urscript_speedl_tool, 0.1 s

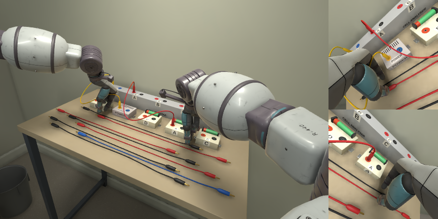R 148 442 595, 5 96 -26, 41 22 89, 9, tips 22 37 153, 23 79 155, 9 54 93. L -242 442 765, -21 96 -15, -36 -22 -91, 9, tips 21 -37 153, 23 -78 154, 8 -54 94. Base. Camera 483, 5 48 88, 99 -11 0

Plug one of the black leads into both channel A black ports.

speedl(in_tool([0.005, 0.011, 0.032, 0.00, 0.00, 0.00]), a=5) # right
rq_move(236) # right
set_thumb([0.000, 0.000, 0.000]) # right
set_index([0.000, 0.000, 0.000]) # right
set_middle([0.000, 0.000, 0.000]) # right
speedl(in_tool([0.006, -0.011, 0.026, 0.00, 0.00, 0.00]), a=5) # left
rq_move(234) # left
set_thumb([0.000, 0.000, 0.000]) # left
set_index([0.000, 0.000, 0.000]) # left
set_middle([0.000, 0.000, 0.000]) # left
set_base([0.000, 0.000, 0.00])
